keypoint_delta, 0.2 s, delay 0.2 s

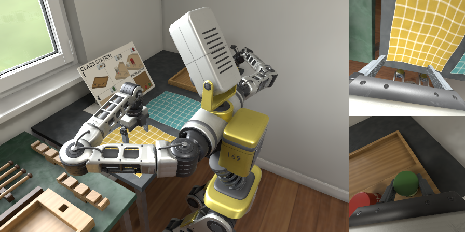R 324 718 1499, -50 69 52, 73 1 69, 52. L -151 655 742, 0 100 0, 53 0 85, 110. Base. Camera 1660, 0 60 80, 100 0 0

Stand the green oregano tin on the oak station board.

R499505500515499513488498488 B500500500
